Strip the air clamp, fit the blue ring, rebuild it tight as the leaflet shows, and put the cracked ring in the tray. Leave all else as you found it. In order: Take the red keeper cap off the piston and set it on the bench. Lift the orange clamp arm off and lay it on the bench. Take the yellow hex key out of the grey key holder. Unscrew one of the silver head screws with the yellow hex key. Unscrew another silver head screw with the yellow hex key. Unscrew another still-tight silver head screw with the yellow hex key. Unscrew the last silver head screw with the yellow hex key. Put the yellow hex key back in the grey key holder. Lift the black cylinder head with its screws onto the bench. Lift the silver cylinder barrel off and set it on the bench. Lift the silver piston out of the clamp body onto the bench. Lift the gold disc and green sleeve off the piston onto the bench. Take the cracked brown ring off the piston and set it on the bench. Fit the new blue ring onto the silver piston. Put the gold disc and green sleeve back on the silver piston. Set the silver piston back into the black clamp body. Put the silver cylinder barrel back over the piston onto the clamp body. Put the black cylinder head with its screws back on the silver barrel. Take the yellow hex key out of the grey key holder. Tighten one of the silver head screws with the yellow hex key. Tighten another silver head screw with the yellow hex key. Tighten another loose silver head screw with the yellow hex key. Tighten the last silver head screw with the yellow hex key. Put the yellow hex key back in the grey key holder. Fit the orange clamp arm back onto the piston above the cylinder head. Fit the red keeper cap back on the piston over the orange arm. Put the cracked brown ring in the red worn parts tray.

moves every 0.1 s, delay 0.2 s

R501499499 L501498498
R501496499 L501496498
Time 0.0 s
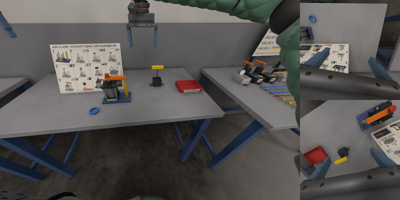C541 R492532390500600500401500511110e606496337 L352518366500600500401500511110e326484243

R501490499e495495503 L501490499e501491507
R501482498e495486503 L501482499e501483507
R501475498e495481503 L501474498e501477507
R502472498e494481503 L501472497e501477508
R501475499e494481504 L501474498e501478508
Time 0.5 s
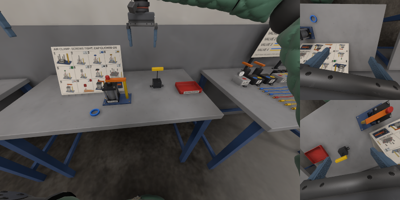C541 R492531390500600500401500511110e606497337 L352517365500600500401500511110e327485243

R501478499e494482504 L501477499e501478508
R501478499e494482504 L501477500e501478508
R501477499e495482503 L501477499e501478507
R501478498e495482503 L502478498e501479507
R501479498e495483504 L502479498e500480507
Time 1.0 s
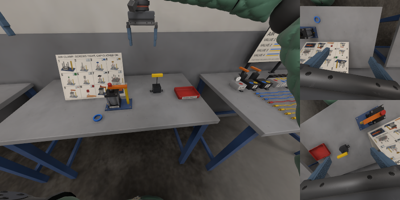C541 R492530390500600500401500511110e606496337 L352516366500600500401500511110e327483243

R501482498e495484505 L501482498e499481507
R501489499e495490505 L501489498e499487507
R501497499
hold
hold
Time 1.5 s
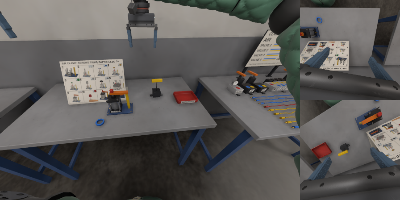C541 R492532390500600500401500511110e606497338 L352518365500600500401500511110e326484243

hold
hold
B500502500
B499506500
B497512500
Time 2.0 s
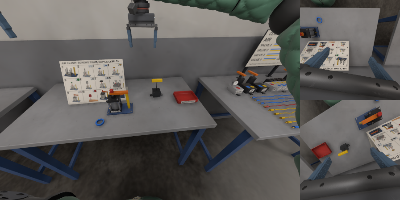C541 R492532390500600500401500511110e606497337 L352518365500600500401500511110e326484243

B495518500
B494524499
B494529499
B493534500
B491539500
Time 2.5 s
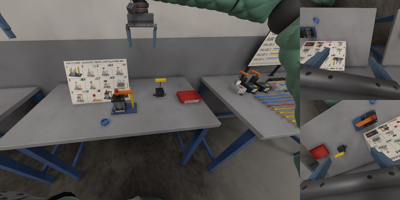C541 R492532390500600500401500511110e605496338 L351518365500600500401500511110e325485242

B490543499
B490544499
B490547500
B489550500
B489549499
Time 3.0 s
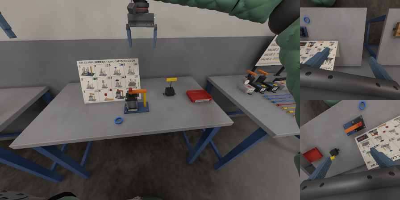C541 R492532390500600500401500511110e606496337 L352518365500600500401500511110e326484242

B489551499
B489550500
B489549500
B489547499
B490544499
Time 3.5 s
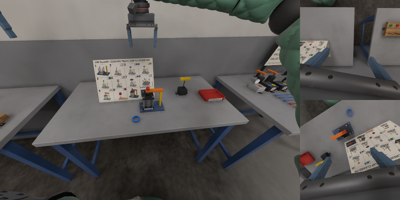C541 R492532390500600500401500511110e606497337 L352518365500600500401500511110e326484243

B491541500
B492537500
B493530500
B494526499
B496521499
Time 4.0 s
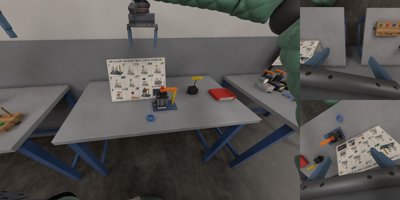C541 R493532390500600500401500511110e608497337 L353518365500600500401500511110e327484243

B497515500
B498509500
hold
hold
hold
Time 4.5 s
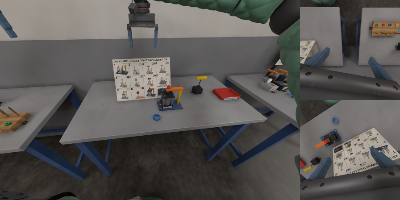C541 R493532390500600500401500511110e607497337 L353518365500600500401500511110e327484243

hold
hold
hold
hold
hold
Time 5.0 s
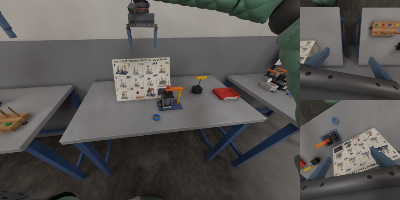C541 R492532390500600500401500511110e606496337 L352518365500600500401500511110e326484243

hold
hold
R510507497500509500460
R520517495500520500460
R531526493500529501460
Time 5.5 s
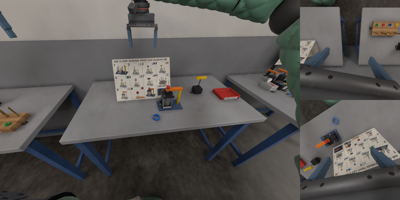C541 R494533390500600500401500515109e608497337 L352518365500600500401500511110e326484243

R537530492500535501460e529506490
R540533492500538500477
R539533492500539500500
R539535492500540500500
R539535492500540500500e528507486
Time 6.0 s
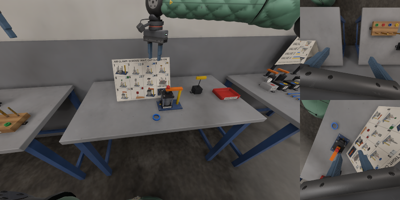C541 R512550386500600500430500571045e625500330 L352518365500600500401500511110e326484243

R537535492500537500500e526507486
R533534492500533500500e522509489
R523531494500523500500e513511496
R514524497500514500500
R506513498
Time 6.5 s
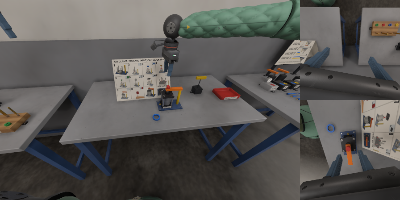C541 R529570383500600500486500599045e639503322 L352518365500600500401500511110e325485243

hold
R501498498500500500500
hold
R502501498
R502513498
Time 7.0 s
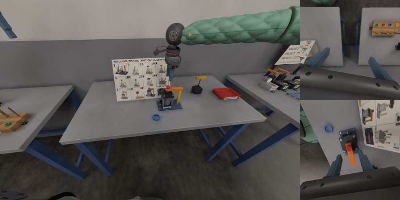C541 R530572383500600500489500599045e641505321 L352518365500600500401500511110e326485243

R501528497
R501537496500499499500
R501535496e496516510
R501520497e497509506
R501505497e497504504
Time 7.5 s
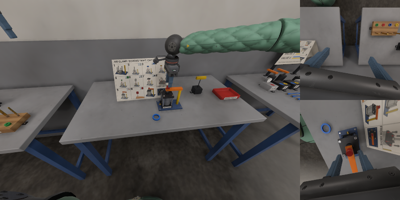C541 R530588381501600500488500599045e641511324 L352518366500600500401500511110e326484243

R501497498e498502503
R501500498e497503504
hold
hold
hold
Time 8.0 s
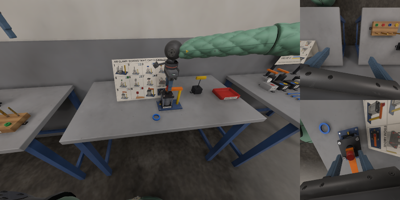C541 R530589381501600500488500599045e641511324 L352518365500600500401500511110e326485243

hold
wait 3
R502498498
hold
hold
hold
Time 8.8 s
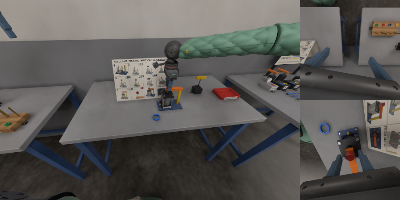C541 R531588381501600500488500599045e642511324 L352518365500600500401500511110e326485243

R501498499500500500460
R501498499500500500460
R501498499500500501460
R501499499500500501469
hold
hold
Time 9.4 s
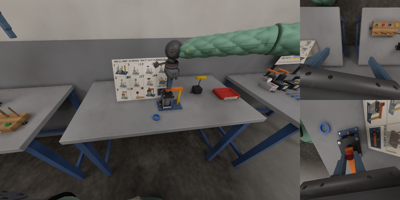C541 R531588381500600500488500599021e642511324 L352518365500600500401500511110e326485243

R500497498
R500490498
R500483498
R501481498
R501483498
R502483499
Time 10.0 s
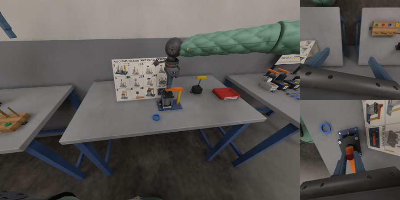C541 R530584381500600500488500599021e642510323 L352518365500600500401500511110e326485243

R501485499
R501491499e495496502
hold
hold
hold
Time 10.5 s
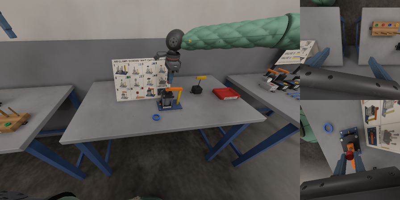C541 R531578381500600500488500599021e642507322 L352518366500600500401500511110e326485243

R501497499
R501497497
R503500490
R506506482
R509519475
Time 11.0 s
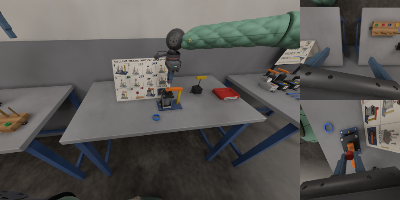C541 R531578379500600500488500599021e643507321 L352518365500600500401500511110e326485243

R510532471e511514497
R510538470e510516498
R510539471e510518499
R509540471e510520500
R508542472e509520501
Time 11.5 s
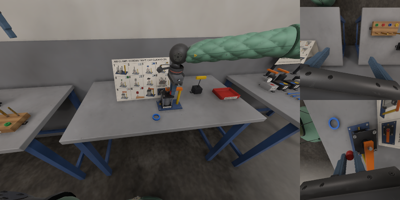C541 R536596364500600500488500599021e650513318 L352518366500600500401500511110e326485243

R508542474e507521502
R508542477e504523504
R506540483e502522506
R504537489e498520508
R502526494
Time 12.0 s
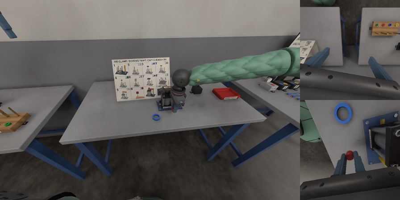C541 R539617354500600500488500599021e654524318 L352518366500600500401500511110e325485243

R501516497
R501507499
R501505499
hold
hold
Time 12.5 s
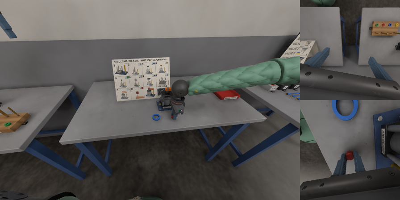C541 R539626352500600500488500599021e654528319 L352518366500600500401500511110e326485243

hold
R501500499500500500524
hold
hold
hold
R500493499
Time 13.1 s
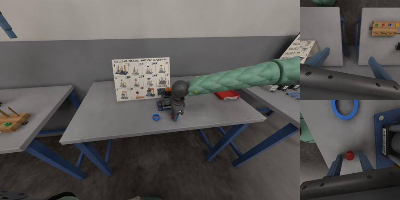C541 R539626353500600500488500599045e653528320 L352518366500600500401500511110e326485243

R500484499
R501473499
R501462500e500482494
R500453502e499477493
R500452503e499478493
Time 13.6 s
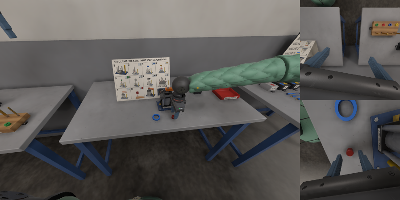C541 R539616353500600500488500599045e654523317 L352518366500600500401500511110e325485243

R499452507e497480495
R498452512e495481497
R496457518e491484502
R494463527e486487508
R492474535e482492514
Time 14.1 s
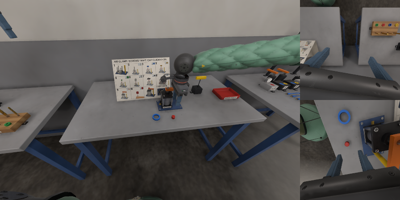C541 R538591358500600500488500599045e653512313 L352518366500600500401500511110e326485243

R491485542e478499520
R491498541e477504522
R492509537e479508522
R495515526e484510518
R498516511
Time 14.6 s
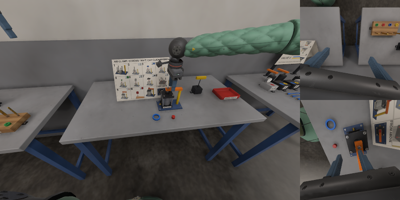C541 R533587380500600499488501599045e644510321 L352518366500600500401500511110e326484243

R501513501
R501508498
hold
R500501499
hold
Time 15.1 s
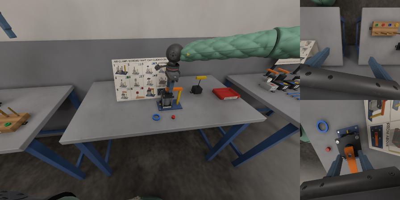C541 R532592382500600500488500599045e643513324 L352518365500600500401500511110e326485243

hold
hold
R502499498500500500460
R501499498500500500460
R501499499500500500460
hold
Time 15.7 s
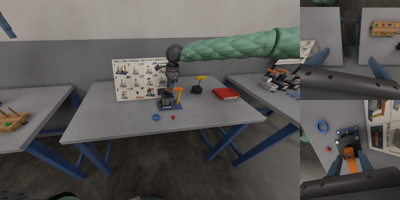C541 R532593382500600500488500599045e643514324 L352518365500600500401500511110e326485243

R501498499501500500476
hold
R501488499
R501471499
R509467494
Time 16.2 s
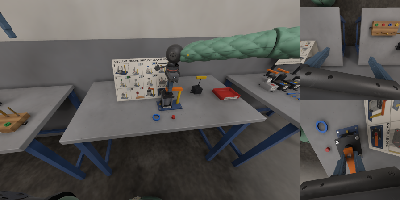C541 R533592382500600500488500599021e643513323 L352518365500600500401500511110e326485243

R524481486e517496484
R537501480e528505478
R543516479e530513477
R544524482e530518477
R544526485e530521477
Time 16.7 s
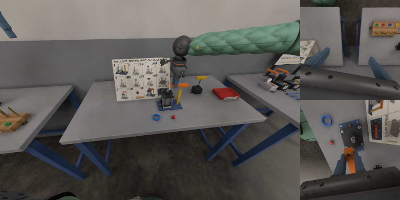C541 R543585376500600501488499599021e655512313 L352518365500600500401500511110e326485243

R544526491e528521477
R545527497e525520478
R546527503e521521481
R545525509e518520484
R544528512e513519488
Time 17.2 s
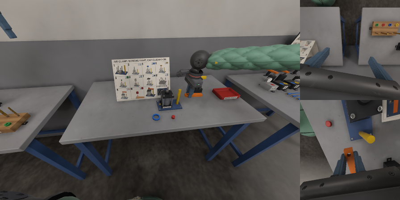C541 R566600372500600500488500599021e670523299 L351518366500600500401500511110e325485243

R540532513e510520492
R533535512500500500500e507519496
R522537508e502516502
R512531503
R505520500
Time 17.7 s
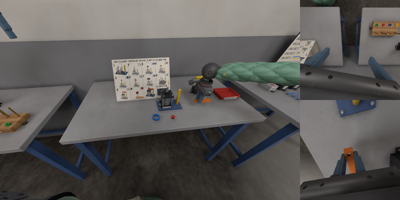C541 R586617378500600500488500599021e675532293 L351518366500600500401500511110e325485243

R502511500
R501507499
R501504499
hold
hold
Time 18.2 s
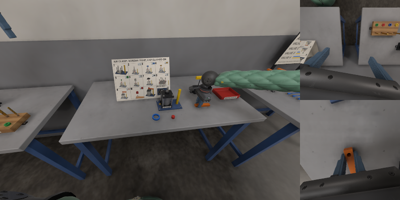C541 R588626379501600500488500599021e675535295 L351518366500600500401500511110e325485243

R500501499500500502524
hold
hold
hold
R501497498
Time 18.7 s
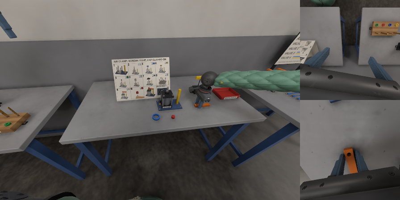C541 R588626379500600500488500599045e675535294 L351518366500600500401500511110e325485243

R501491498
R501483499
R501470501
R501458504e497484500
R503451510e495480502
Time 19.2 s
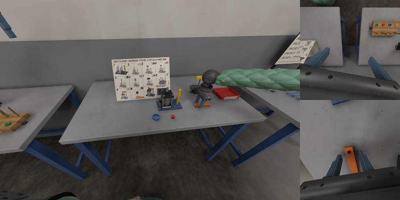C541 R588617379500600500488500599045e676533293 L351518366500600500401500511110e325485243

R505452515e493482505
R508456523
R510460531
R511468536
R512471541e481489523
